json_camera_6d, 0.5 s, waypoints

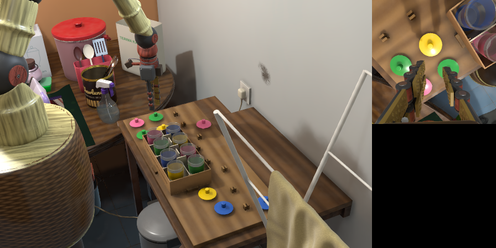R -129 -83 1804, 5 83 56, -18 56 -81, 30. Base. Camera 1085, -5 -83 -56
{"arm": {"position": [-0.129, -0.083, 1.804], "rotation": [0.982, 0.063, -0.180, -0.184, 0.556, -0.810], "gripper": 0.030}, "base": [0.000, 0.000, 0.000]}

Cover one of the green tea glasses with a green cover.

{"arm": {"position": [-0.132, -0.095, 1.912], "rotation": [0.983, 0.063, -0.174, -0.179, 0.560, -0.809], "gripper": 0.030}, "base": [0.000, 0.000, 0.000]}
